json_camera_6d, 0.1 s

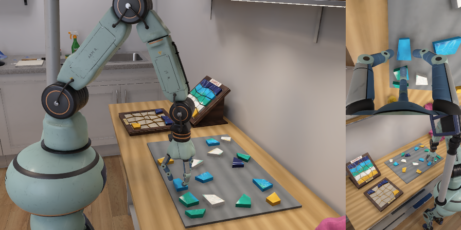R 26 218 1116, -2 93 36, 99 7 -12, 48, tips 0 -32 147, 27 16 147, -28 16 147. Base. Camera 654, 1 -93 -36
{"arm": {"position": [0.026, 0.218, 1.116], "rotation": [0.132, -0.349, 0.928, 0.991, 0.067, -0.116], "gripper": 0.048, "thumb": [0.000, -0.032, 0.147], "index": [0.027, 0.016, 0.147], "middle": [-0.028, 0.016, 0.147]}, "base": [0.000, 0.000, 0.000]}

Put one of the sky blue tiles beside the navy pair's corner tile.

{"arm": {"position": [0.026, 0.220, 1.117], "rotation": [0.131, -0.349, 0.928, 0.991, 0.065, -0.116], "gripper": 0.048, "thumb": [0.000, -0.032, 0.147], "index": [0.028, 0.016, 0.147], "middle": [-0.027, 0.016, 0.147]}, "base": [0.000, 0.000, 0.000]}
